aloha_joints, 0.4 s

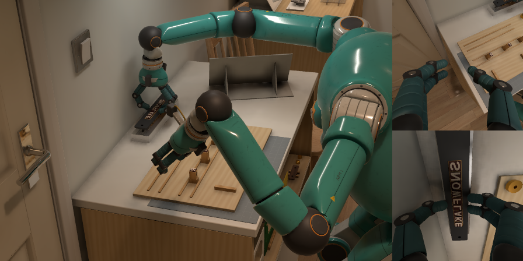R joints 116 41 -76 57 92 -90 -133, 660 -115 42, 2 1 -100, -99 11 -2, 33, tips 0 -26 130, 12 24 130, -12 24 131. L joints 35 74 36 118 -87 96 -92, 472 369 180, 50 -36 -79, -58 -81 0, 38, tips 0 28 145, 12 -27 146, -12 -27 146. Torso joints 358. Base. Camera 119 1546 943, 21 -85 -49, -97 -22 -4
[0.616, 1.288, 0.627, 2.057, -1.522, 1.681, -1.609, 0.30, 0.000, 0.028, 0.145, 0.012, -0.027, 0.146, -0.012, -0.027, 0.146, 2.029, 0.713, -1.320, 0.988, 1.609, -1.564, -2.315, 0.26, 0.000, -0.026, 0.130, 0.012, 0.024, 0.130, -0.012, 0.024, 0.131, 0.358, 0.000, 0.000, 0.000]

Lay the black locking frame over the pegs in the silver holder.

[0.615, 1.288, 0.627, 2.057, -1.522, 1.681, -1.609, 0.30, 0.000, 0.028, 0.145, 0.012, -0.027, 0.146, -0.012, -0.027, 0.146, 2.012, 0.710, -1.321, 0.991, 1.599, -1.549, -2.313, 0.15, 0.000, -0.020, 0.127, 0.012, 0.019, 0.129, -0.012, 0.019, 0.129, 0.358, 0.000, 0.000, 0.000]
